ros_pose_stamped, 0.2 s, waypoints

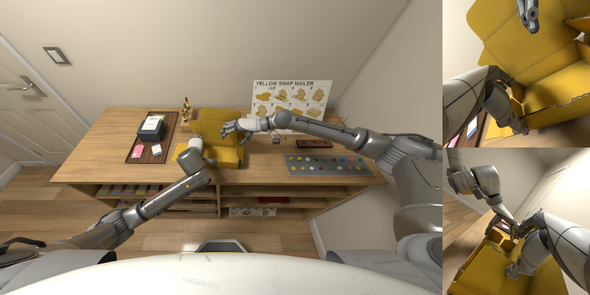R 577 -53 149, 6 46 -88, 12 88 47, 80, tips 11 2 134, 25 98 136, 7 99 135, -12 99 132. L 569 102 63, 27 2 -96, -96 -5 -27, 101, tips 9 6 133, 25 -111 135, 6 -112 135, -12 -111 131. Base. Head 0 52. Camera 127 -1 667, 62 0 -79, 0 -100 0
right_pose: {position: {x: 0.5766, y: -0.0529, z: 0.1488}, orientation: {x: 0.065, y: 0.968, z: 0.241, w: 0.013}}
right_gripper: {position: 0.0801}
right_thumb: {thumb_x: 0.0107, thumb_y: 0.0022, thumb_z: 0.1337}
right_index: {index_x: 0.0247, index_y: 0.0985, index_z: 0.1356}
right_middle: {middle_x: 0.0066, middle_y: 0.0986, middle_z: 0.1353}
right_ring: {ring_x: -0.0116, ring_y: 0.0993, ring_z: 0.1316}
left_pose: {position: {x: 0.5688, y: 0.1018, z: 0.0628}, orientation: {x: -0.720, y: 0.681, z: -0.092, w: 0.100}}
left_gripper: {position: 0.1014}
left_thumb: {thumb_x: 0.0094, thumb_y: 0.0061, thumb_z: 0.1333}
left_index: {index_x: 0.0249, index_y: -0.1106, index_z: 0.1354}
left_middle: {middle_x: 0.0065, middle_y: -0.1123, middle_z: 0.1353}
left_ring: {ring_x: -0.0117, ring_y: -0.1115, ring_z: 0.1313}
base: {forward: 0.0000, left: 0.0000, turn_left: 0.000}
head: {pan: 0.000, tilt: 0.907}

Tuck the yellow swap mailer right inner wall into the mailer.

right_pose: {position: {x: 0.5827, y: -0.0212, z: 0.1360}, orientation: {x: 0.066, y: 0.968, z: 0.242, w: 0.015}}
right_gripper: {position: 0.0793}
right_thumb: {thumb_x: 0.0107, thumb_y: 0.0033, thumb_z: 0.1338}
right_index: {index_x: 0.0246, index_y: 0.0982, index_z: 0.1356}
right_middle: {middle_x: 0.0066, middle_y: 0.0992, middle_z: 0.1354}
right_ring: {ring_x: -0.0116, ring_y: 0.0997, ring_z: 0.1316}
left_pose: {position: {x: 0.5686, y: 0.1023, z: 0.0524}, orientation: {x: -0.722, y: 0.683, z: -0.076, w: 0.082}}
left_gripper: {position: 0.0865}
left_thumb: {thumb_x: 0.0090, thumb_y: 0.0052, thumb_z: 0.1335}
left_index: {index_x: 0.0248, index_y: -0.1103, index_z: 0.1358}
left_middle: {middle_x: 0.0066, middle_y: -0.0994, middle_z: 0.1377}
left_ring: {ring_x: -0.0112, ring_y: -0.1113, ring_z: 0.1313}
base: {forward: -0.0001, left: 0.0001, turn_left: 0.000}
